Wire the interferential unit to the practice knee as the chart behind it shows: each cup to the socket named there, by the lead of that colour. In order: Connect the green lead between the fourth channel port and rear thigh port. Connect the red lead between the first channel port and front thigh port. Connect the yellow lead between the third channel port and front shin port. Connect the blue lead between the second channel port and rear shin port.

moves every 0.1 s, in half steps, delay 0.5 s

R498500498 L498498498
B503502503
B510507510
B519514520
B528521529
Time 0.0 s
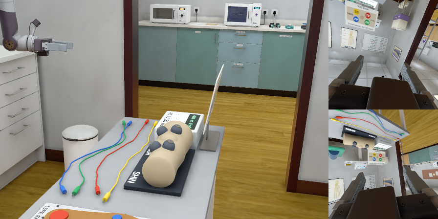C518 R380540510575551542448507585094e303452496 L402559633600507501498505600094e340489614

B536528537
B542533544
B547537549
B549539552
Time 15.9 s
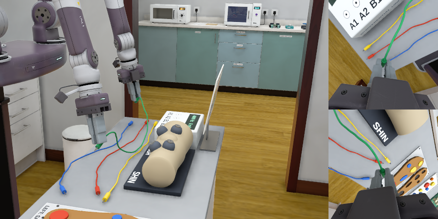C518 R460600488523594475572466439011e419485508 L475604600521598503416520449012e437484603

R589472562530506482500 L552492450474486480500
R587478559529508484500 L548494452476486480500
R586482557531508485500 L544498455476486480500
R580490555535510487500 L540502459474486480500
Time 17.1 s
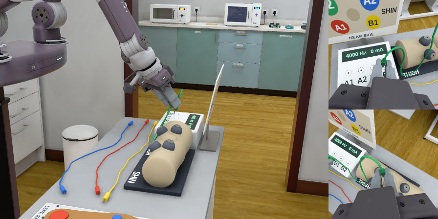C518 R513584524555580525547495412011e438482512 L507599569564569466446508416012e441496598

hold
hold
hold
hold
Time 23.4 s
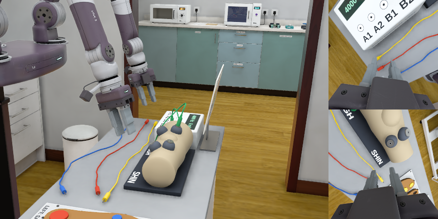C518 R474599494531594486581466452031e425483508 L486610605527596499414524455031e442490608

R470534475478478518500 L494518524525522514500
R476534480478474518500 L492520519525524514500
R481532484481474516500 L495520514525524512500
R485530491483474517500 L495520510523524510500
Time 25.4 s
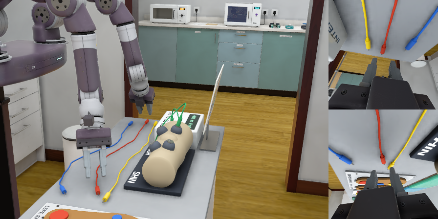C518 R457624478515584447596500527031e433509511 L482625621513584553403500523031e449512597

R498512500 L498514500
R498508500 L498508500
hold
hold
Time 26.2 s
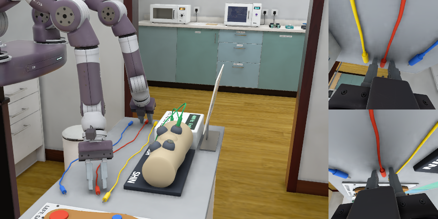C518 R458634479514584447596501526027e435518511 L483635621512584553403500523027e451522596

hold
hold
hold
R498492502504502498500 L498492500498498498500
R498484502508506499500 L498486500494496498500
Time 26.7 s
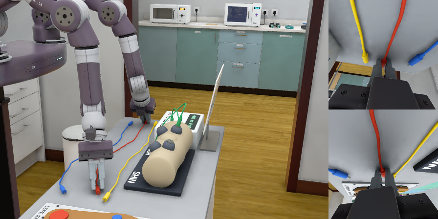C518 R458634478514584447596501526011e435518511 L483635621512584553403500523011e451522596

R500476500514514499500 L498482502488490495500
R500474500518520497500 L498478502485484493500
R498474502522524498500 L500478500481482492500
R500476502524526496500 L500478500479482490500
R502476504527524494500 L500478500481482490500
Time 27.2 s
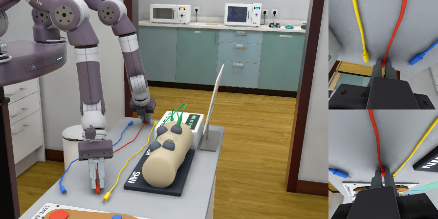C518 R458633479514585449597499525011e434518511 L483634621513584552402501522011e451521596

R500474504527524494500 L500476500481482490500
R502472504525524492500 L500476498481482490500
R503470506525526490500 L502474498479480488500
R501470508525524488500 L502472498479480488500
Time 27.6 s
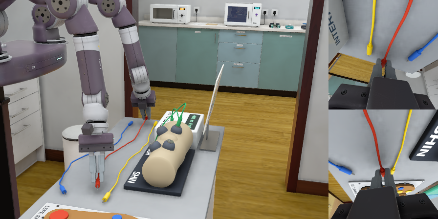C518 R458628479508591460599495510011e434510506 L483630621512590542401508510011e451514600

R501468510525524488500 L504470496481482488500
R505466512525522486500 L506470495481484488500
R505466514523522484500 L509468493479484488500
R506466519523522484500 L511468493479482488500
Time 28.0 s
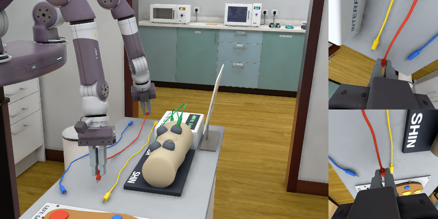C518 R459622480508597477599489490011e434501500 L484625621514594530402516494011e448507605

R508464523526520482500 L513466493479482488500
R510464527524518480500 L515466489479484488500
R512464529524518480500 L517466485479484486500
R513464535524516478500 L521466484479486486500
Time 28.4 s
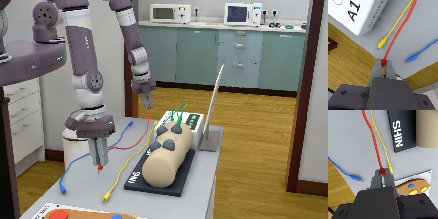C518 R460615482516599494594483470011e432493494 L485619620519597518405523477011e445500610

R515464539524514478500 L524466482479486486500
R519466542524514476500 L526470480477486486500
R520468546524512474500 L532470479477486486500
R522470548522510474500 L532476477477488486500
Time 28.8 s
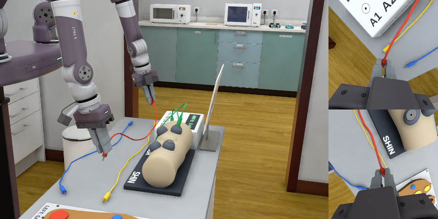C518 R462607487530595508585477453011e427487491 L489611618527596505412526461011e445493613

R524472552522510474500 L532478475477488486500
R525474556522508472500 L534482475477488486500
R527476556523506470500 L534484477477488486500
R527482556523506470500 L532490477475488486500
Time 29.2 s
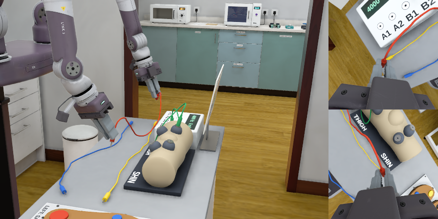C518 R466599496548586520574473439011e423484492 L495604613537593493420527447011e445487616

R527486556523506470500 L532492477475488486500
R529488557521506470500 L530498478477488488500
R528492554521506470500 L528502480477488488500
R528498552521506470500 L523506484475488486500
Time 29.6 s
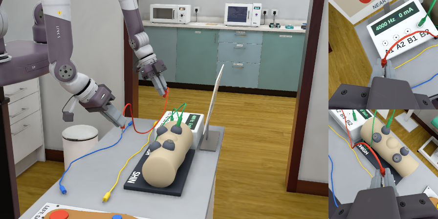C518 R472593507565570528564469429011e422485495 L503600608547586481428525435011e447486616

R528502548519506469500 L519510486475488486500
R526508544517508469500 L515514489477486486500
R525512536517510469500 L509516493477486488500
R524518526515512469500 L502518496477486488500
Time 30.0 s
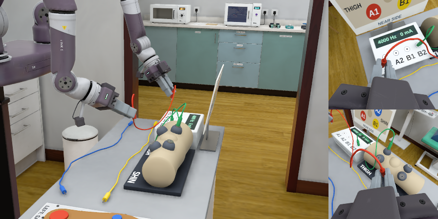C518 R479590519580549535553469421011e426493500 L510600602556577471437518425011e450490617

R519520518510514473500 L500516498481486488500
R511518509506512478500 L498512498485490491500
R506514502503508486500 L498508498491494493500
R500508500500504494500 L496504500496496498500
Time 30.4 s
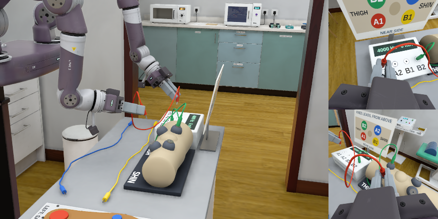C518 R486591529591524535541469414011e431507507 L514603600567565464446509416011e453498618

hold
hold
hold
hold
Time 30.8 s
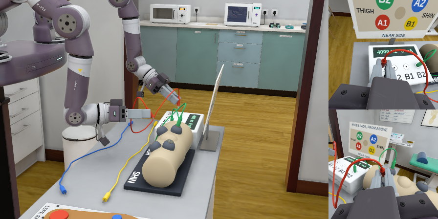C518 R491595532596504527527469409011e434523515 L515606599574555462454501411011e454506620

hold
L498498498
hold
R498498500 L498496498
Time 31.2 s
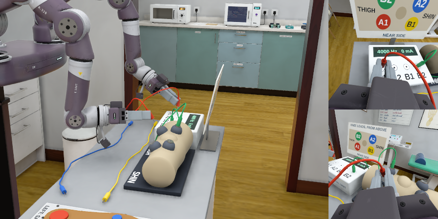C518 R491596532596503526526469409011e434526517 L514607599575555462455500411011e454508620

hold
hold
hold
hold
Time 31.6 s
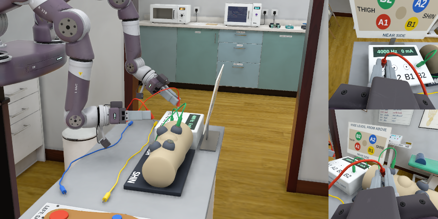C518 R491596532596503526526469409011e434526517 L515607599575555462455500411011e454508620

R498500500 L498500500
R504506500 L500506498
R508510501502500498500 L502514496498500500500
R508512501 L502516498
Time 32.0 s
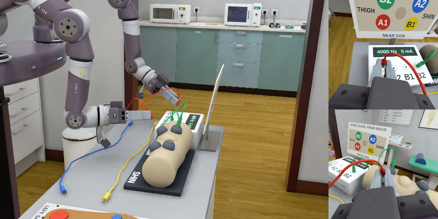C518 R491596532596503526526469409011e434526517 L515606599575555462455500411011e454507620

R508510499 L500512500
R506508499 L498510500
R504508498 L496510498
R502508498 L498508498
R502506498 L498506500
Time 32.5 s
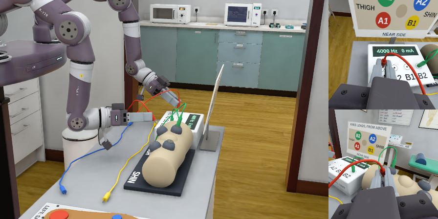C518 R492598533596502526526469408011e434528517 L515609599575554462455499411011e455510620

R502504498 L498506500
R502504498 L498506500
R502504498
hold
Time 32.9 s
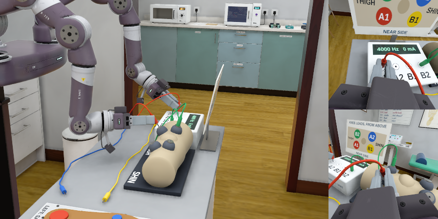C518 R494600532596502526526469408011e435531517 L515612599575554462455499411011e456513620

hold
R506508499 L498512500
R510514497 L498520500
R512518497 L498524500
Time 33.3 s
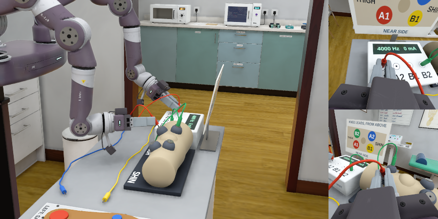C518 R495601532596501527526469408011e435532517 L515613599575554462455500411011e456514620

R514522497 L498528500
R518526496 L498536498
R522530496 L498540498
hold
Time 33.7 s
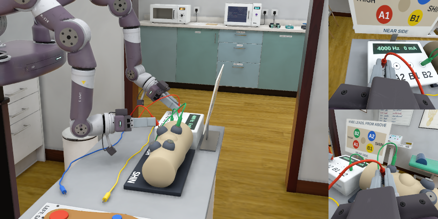C518 R495602532596501527526469408011e435533516 L515614599576553462455500411011e456515620

R516524497497502510500 L498534498
hold
hold
hold
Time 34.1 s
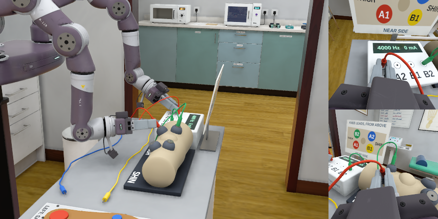C518 R496603532596498527525469408011e435537516 L515615599577550461455500411011e457519620

hold
R510516497 L498522498
R506508499 L498512498
R502504500 L498506498
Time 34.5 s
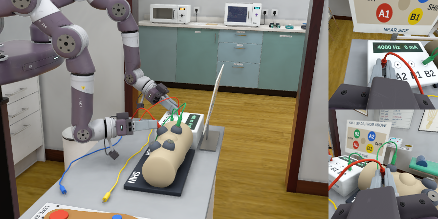C518 R496603532596497528525469408011e435538516 L515615599578550461455500411011e457520620

R500498500 L498500498
R498496500 L498496498
R498494500 L498494498
hold
L498494500
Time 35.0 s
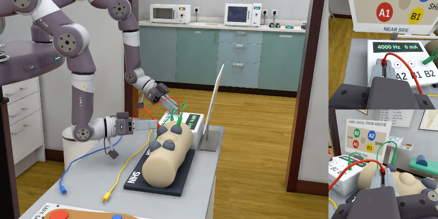C518 R496603532596499527526469409011e435536516 L515615599576552461455500411011e457518620

hold
hold
R496494500500500498520 L498494500500500498520
hold
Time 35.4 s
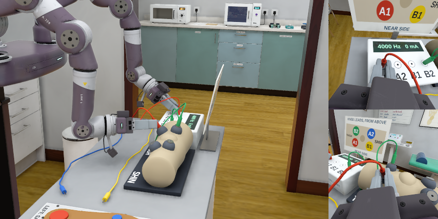C518 R496603532596503526526469409011e435534516 L515615599575555462455499411011e456516620

hold
R498502500
R496502498500500502500 L496500500502502500500
R486500497498498506500 L492496501504504502500
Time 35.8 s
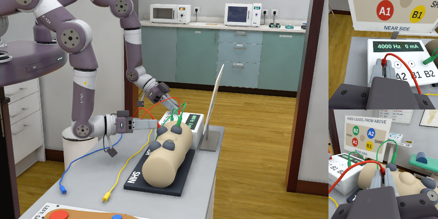C518 R496603532596503526526469409011e435533516 L515615599574555462455499411011e456516620

R474498494493498511500 L488492503509506507500
R469498489490496521500 L484488505517512511500
R465498485488494529500 L482486504523516514500
R465498481485494531500 L483486507525516514500
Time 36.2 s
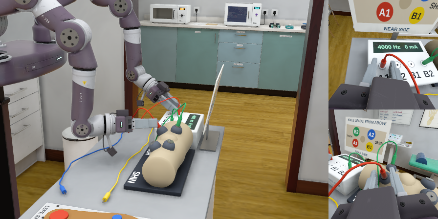C518 R496602532596502526526469409031e435533516 L515615599575554462455500411031e456516620

R468498475483496533500 L481486508525516514500
R469498467481496533500 L479486510527518514500
R467498461481496533500 L477486510525518514500
R468498453481498535500 L475486512525518514500
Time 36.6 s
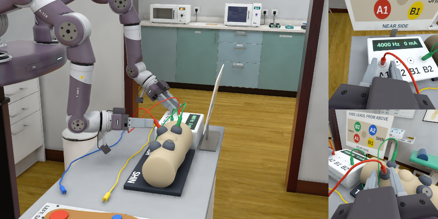C518 R492602531595513528530467411031e434527514 L513613600570561462450504414031e455511620

R470500447481498533500 L475488514527518514500
R473502444481498533500 L473490516527518514500
R473502438481500535500 L470492518527516514500
R475502436481500535500 L470494520525516514500
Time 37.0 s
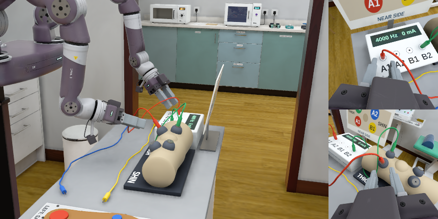C518 R485602525588538528542465416031e433512509 L509611602558574467438515423031e454501619

R475504434481498533500 L470500522525518514500
R475506434481496533500 L472504522527518514500
R477508436479496532500 L472508520527516514500
R479510436479496532500 L476512518525516514500
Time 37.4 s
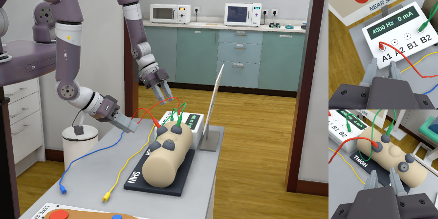C518 R478602514575562522552465422031e429498503 L504608605546585476426522436031e452494617

R481512436479494532500 L478516518525518514500
R483514440479492532500 L483520515525520514500
R484516447479490530500 L485520511525520512500
R486518449477490530500 L487522509523520512500
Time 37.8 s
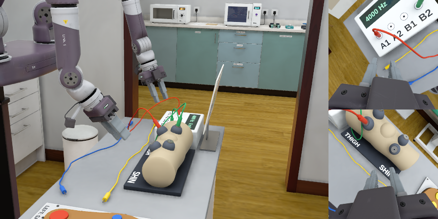C518 R473603500557581513561468427031e426489497 L498608610534593489416525451031e451490615

R488520455478488528500 L489520509523520512500
R489522461478486528500 L492520505525520512500
R493522467478484526500 L494518503525522510500
R494522471476484526500 L494518503523522510500
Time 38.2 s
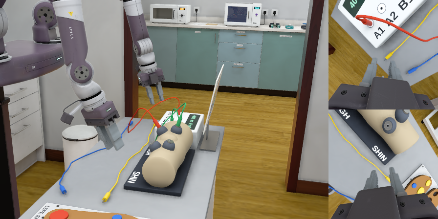C518 R468606487536593502571474435031e428487494 L494612614524597503408524468031e454491612

R494522477476484524500 L496516502523520510500
R495524484476482522500 L498516502523522510500
R497524488474480522500 L496514502523522508500
R497524494474480520500 L498512500525522508500
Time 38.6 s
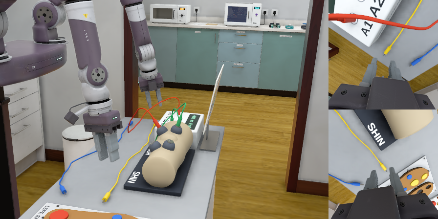C518 R466611477515598489582481446031e435489492 L492616616517597518403519487031e457496607

R496522498474482518500 L498512500523520508500
R498520498474482518500 L496512500524520506500
R498516500477484514500 L498508500520518506500
R498512500483488509500 L498504500514512503500
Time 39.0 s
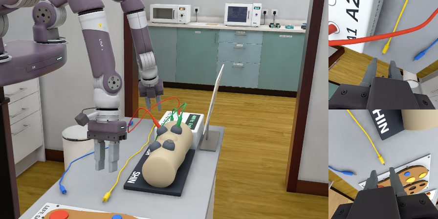C518 R465616471499596473591489459031e440497495 L491621616513594533401512507031e459501601

R496506500492492505500 L498502502508508501500
L498500502504504500500
R498500502498500500500
hold
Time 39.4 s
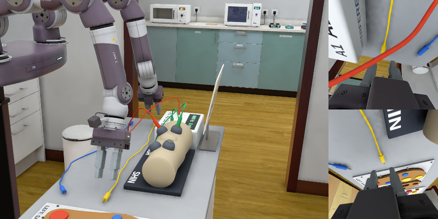C518 R465622470490589454597497474031e445506502 L491624616515587547403503524031e460508594

hold
hold
hold
hold
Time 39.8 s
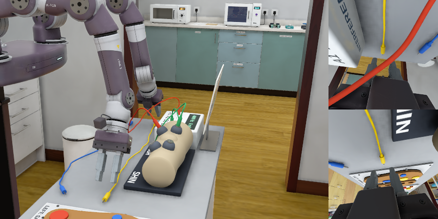C518 R465623470489584447598500481031e447510505 L491624616517583553405500531031e459510592

hold
R498510500500500500497 L500512500500500500497
R500524498 L504526500498500500500
R502532498 L506532500
R500534498 L506532499
R500528500 L502526498
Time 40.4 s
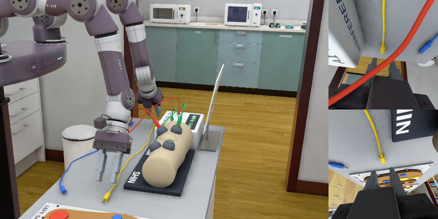C518 R465624470489584447598500480031e447511506 L491624616516583553405499531031e459511592

R498518500 L498518500
R498512500 L498512500
R498508500 L498508500
L498504500
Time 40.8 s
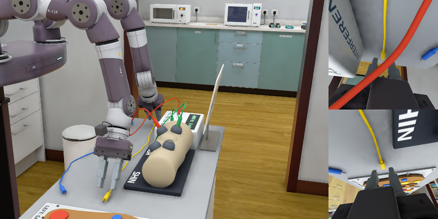C518 R465629470489584447598500480028e447515505 L492630616516584552405499530028e461515592

hold
hold
hold
hold
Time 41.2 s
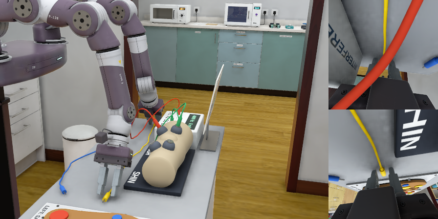C518 R465634470489584447598500480028e448520505 L493635616516584552405500530028e461520592

hold
R498498502500500500472 L498498502500500500472
hold
hold
hold
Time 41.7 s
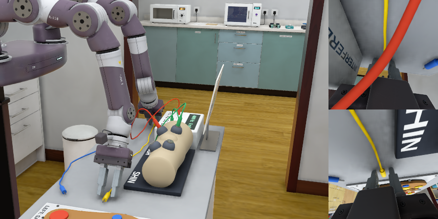C518 R465634470489584447598500480028e448521505 L493635616517584552405500531028e461521592

hold
hold
R498492500504502498500 L498492500496496500500
R498484500510504495500 L498486500492492499500
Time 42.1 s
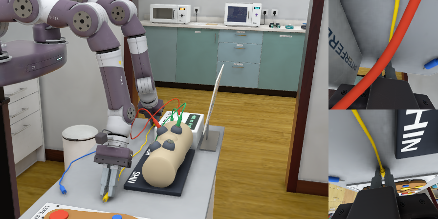C518 R465634470489584447598500480011e448521505 L492635616517584552405500531011e461521592

R500476500517506489500 L500478500486486497500
R500472502523508486500 L498476500480480494500
R498468502529510484500 L498474500476476494500
R498468502530512482500 L500474500474476494500
R500468502530512480500 L500474498474476494500
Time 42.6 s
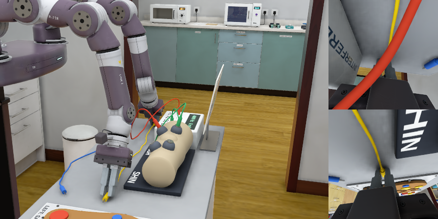C518 R465633470489584448598500480011e448520505 L492635616516584551404500529012e461520592

R502464504528512478500 L500472498475474492500
R501462506528512476500 L500470496475474492500
R501460508528512476500 L500468494475476492500
R503456510526510476500 L503466492477476490500
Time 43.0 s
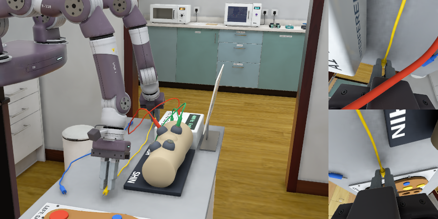C518 R465628470495593463596494474011e445509498 L493630616512590541401507515012e461512597

R503456514524508476500 L505466488477476488500
R502456520524508476500 L505466484475478488500
R504454526526508474500 L505462482475478488500
R507452531524506472500 L508460479475478488500
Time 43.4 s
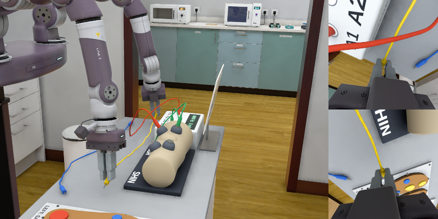C518 R466620471509598483592486463011e439499489 L493624615511596525401513494012e461504604

R509456535522504474500 L510464475475480486500
R515458537522504472500 L513466467473482486500
R517460542525502470500 L513464459471482486500
R518464544525500470500 L516466455471482486500
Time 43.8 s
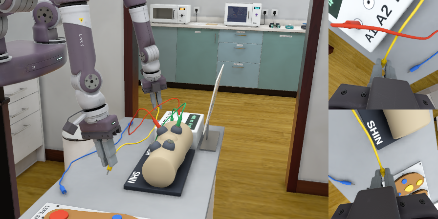C518 R467610474526596500585477454011e434489483 L495617612516598509405518474012e459495609

R520468546523500470500 L518468451471482484500
R520476546523500470500 L520474449471484484500
R522480546525500470500 L524480450471484484500
R522486546525500470500 L524486448471484484500
